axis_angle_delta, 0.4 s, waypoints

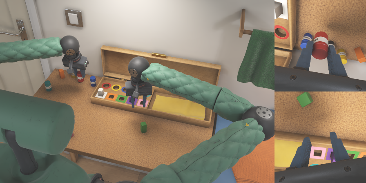R 675 -100 904, 0 1 -100, -36 93 0, 38. L 785 234 917, 26 0 -97, 0 100 0, 29. Base. Camera -290 -382 1882, 71 21 -67, 29 -96 0

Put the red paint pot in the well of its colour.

right position: -5.6 -3.9 -1.5; rotation: 0.00 0.01 1.00 12.9
left position: 3.9 -9.0 -0.2; rotation: -0.59 -0.77 -0.25 0.2; gripper: 2.5
base: 0.0 0.0 0.0
